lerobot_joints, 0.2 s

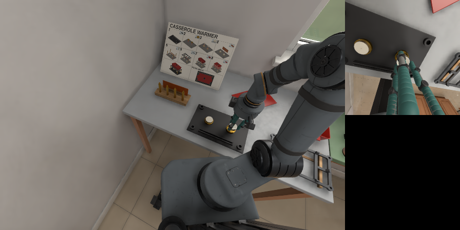R joints 71 -67 10 143 -8 31 -44, 331 -166 865, 0 0 -100, 52 -85 0, 36. Torso joints 699. Base. Head -4 58. Camera 9 164 1519, 53 -4 -85, -7 -100 0
{"j1.pos": 71.3, "j2.pos": -66.7, "j3.pos": 10.3, "j4.pos": 143.0, "j5.pos": -7.9, "j6.pos": 31.0, "j7.pos": -43.8, "grip.pos": 28, "t1.pos": 699.4, "forward.pos": 0.0, "left.pos": 0.0, "turn_left.pos": 0.0, "pan.pos": -4.1, "tilt.pos": 58.1}

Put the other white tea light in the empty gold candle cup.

{"j1.pos": 71.2, "j2.pos": -67.1, "j3.pos": 12.0, "j4.pos": 144.1, "j5.pos": -7.1, "j6.pos": 27.8, "j7.pos": -42.5, "grip.pos": 25, "t1.pos": 699.4, "forward.pos": 0.0, "left.pos": 0.1, "turn_left.pos": 0.0, "pan.pos": -4.1, "tilt.pos": 58.1}
